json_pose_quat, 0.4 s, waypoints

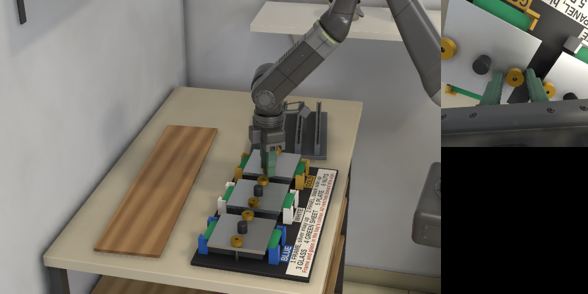R 533 51 66, 0 0 -100, -61 79 0, 35. Base. Camera 17 1526 948, 35 -81 -47, -92 -39 -2
{"arm": {"position": [0.533, 0.051, 0.066], "rotation": [0.001, -0.323, 0.946, 0.001], "gripper": 0.035}, "base": [0.000, 0.000, 0.000]}

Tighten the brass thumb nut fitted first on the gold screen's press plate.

{"arm": {"position": [0.533, 0.052, 0.070], "rotation": [0.000, -0.656, 0.755, 0.002], "gripper": 0.038}}
